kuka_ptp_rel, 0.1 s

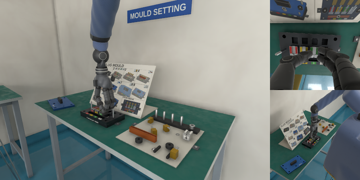R joints 104 30 -124 118 -60 -1 -114, 638 -125 842, 0 0 -100, 30 -95 0, 13, tips 0 -19 177, 15 17 178, -15 17 178. Torso joints 708. Base. Camera 378 -854 1136, 51 82 -26, 85 -53 -1

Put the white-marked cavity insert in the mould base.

PTP_REL {A1 0.29, A2 0.13, A3 0.13, A4 0.18, A5 -0.17, A6 0.25, A7 0.06}
GRIP(13.9)
SET_thumb({thumb_x 0.0, thumb_y -1.2, thumb_z 0.8})
